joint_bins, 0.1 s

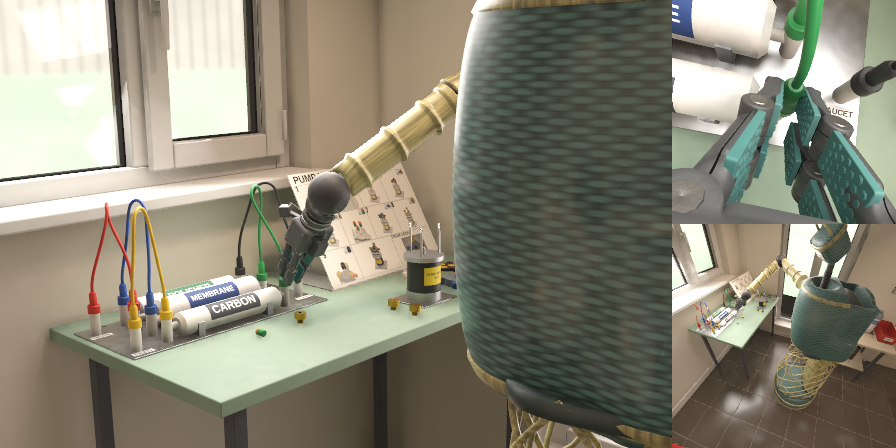R joints 112 60 39 112 45 50 -88, 766 -435 867, 56 -19 -81, -31 -95 1, 13. Torso joints 691. Base. Camera -201 1024 1316, 49 -85 -19, -87 -50 -2

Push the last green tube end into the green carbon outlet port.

127 127 128 127 128 127 128 1 128 128 128 128
